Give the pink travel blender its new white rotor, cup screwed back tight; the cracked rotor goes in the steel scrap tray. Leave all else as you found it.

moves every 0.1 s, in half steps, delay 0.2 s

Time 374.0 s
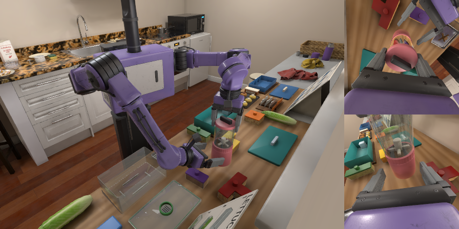C532 R537637398580537548551500414094e449547390 L547610403500600500411500545076e574567482

R445432467 L557464472499434498500e491472489
R445434467 L572468465499418498500
R456448474 L577482461499410498500
R476470486 L581490460500406500500
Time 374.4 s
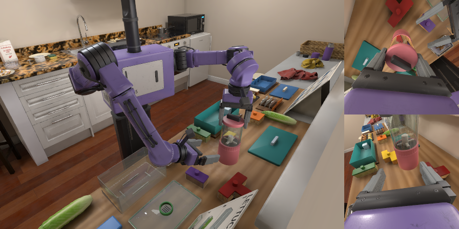C532 R528627393580537547551500414094e443538391 L555605399500600500401500513076e573563480

R488486494 L581496460502406499500
L579496461502408499500e476490468
L578498463500410497500
L575504462499412498500
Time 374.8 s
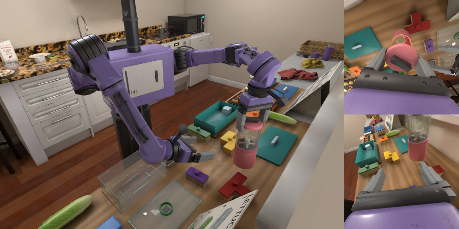C532 R525624391580537548551500414094e440535391 L569604391499600501409500458076e569560475

L573516464499414498500
L568542466500420500500
L560566472502432499500
L543576480502450499500
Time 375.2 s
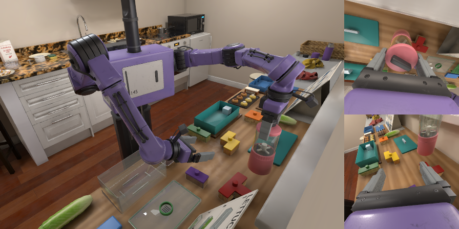C532 R525624391580537548551500414094e440535391 L582607385499600499442499419076e564560467

L527570489502468499500
L512554496
L501536502
hold
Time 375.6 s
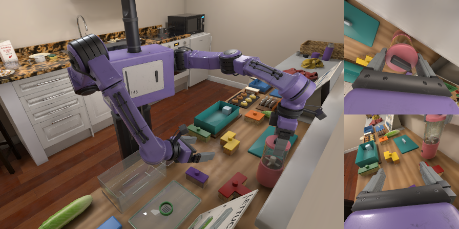C532 R525624391580537548551500414094e440535391 L588620382500600500463500407076e560566461

L497508503500500500518
hold
hold
hold
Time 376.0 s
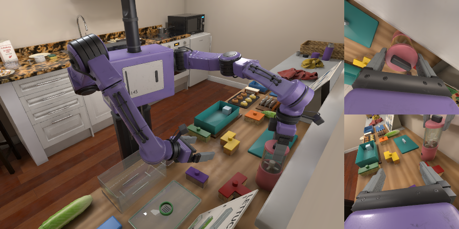C532 R525624391580537548551500414094e440535391 L588622382500600500463500407094e561567461

hold
hold
hold
L500500500
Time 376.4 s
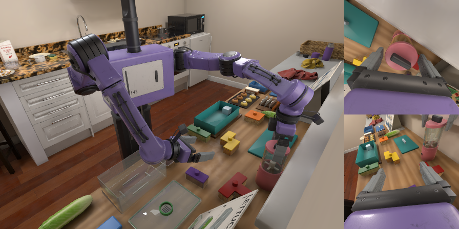C532 R525624391580537548551500414094e440535391 L588622382500600500463500407094e561567461

hold
hold
L500490500
L500476500
L500454500e496488498
